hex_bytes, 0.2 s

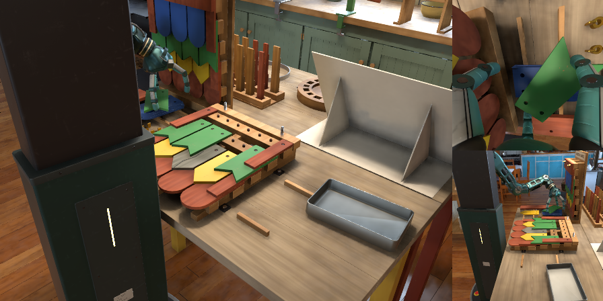R -184 563 1262, 26 97 0, -96 26 -13, 137, tips 0 -61 152, 74 43 152, -73 42 151. Base. Camera 633, 1 53 85, 100 -1 0

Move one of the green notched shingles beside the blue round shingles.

7F781B8658008008002B2800800800800800800800800800800800800
